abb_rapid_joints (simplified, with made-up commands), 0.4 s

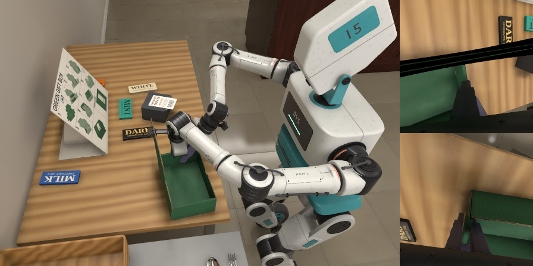R joints 93 38 -102 117 -123 72 -99, 509 -117 34, 50 5 -86, -10 99 0, 14. L joints 92 2 -88 59 -80 73 -118, 544 -106 87, 4 -37 -93, 9 -92 37, 0. Torso joints 277. Base. Camera 623 712 1018, -15 -69 -71, -98 17 4
T_ROB_R: MoveAbsJ [92.9,38.0,-102.2,117.0,-122.8,72.5,-99.5], v10, fine, tool0;
T_ROB_R: g_MoveTo 13.9;
T_ROB_L: MoveAbsJ [91.6,1.7,-88.0,59.4,-79.5,73.5,-118.0], v10, fine, tool0;
T_ROB_L: g_MoveTo 0.0;
Set_torso [277.4];
Set_base [0.0,0.0,0.0];

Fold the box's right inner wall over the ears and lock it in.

T_ROB_R: MoveAbsJ [93.1,38.0,-102.1,116.9,-122.9,72.9,-99.1], v20, fine, tool0;
T_ROB_R: g_MoveTo 40.7;
T_ROB_L: MoveAbsJ [94.8,5.2,-87.2,66.0,-78.9,76.7,-114.0], v100, fine, tool0;
